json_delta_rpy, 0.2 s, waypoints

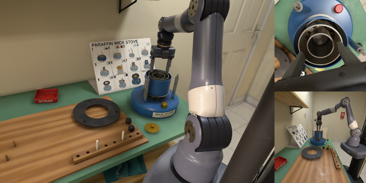R 443 -312 219, 0 -1 -100, -63 -78 0, 74. Base. Camera -44 524 650, 51 -69 -51, -77 -64 10

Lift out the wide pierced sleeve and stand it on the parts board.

{"arm": {"position": {"x": -0.4, "y": 0.0, "z": -16.5}, "rotation": {"roll": 0.0, "pitch": -0.1, "yaw": 0.0}}}
